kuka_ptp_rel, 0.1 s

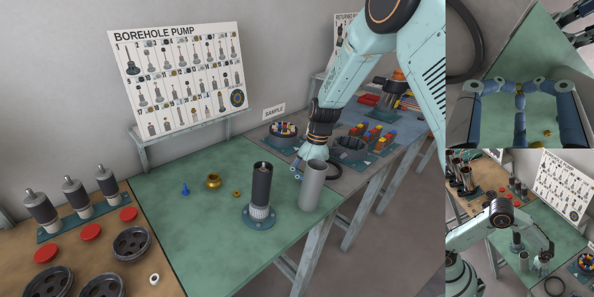R joints 32 39 103 13 39 -143, 384 -241 824, -7 12 -99, -18 98 13, 12, tips 0 -15 132, 12 7 132, -12 7 132. Torso joints 269. Base. Camera 75 308 1336, 70 -46 -55, -57 -82 -3

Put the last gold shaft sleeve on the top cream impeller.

PTP_REL {A1 -1.19, A2 -1.00, A3 -1.96, A4 -0.59, A5 2.71, A6 2.01}
GRIP(0.0)
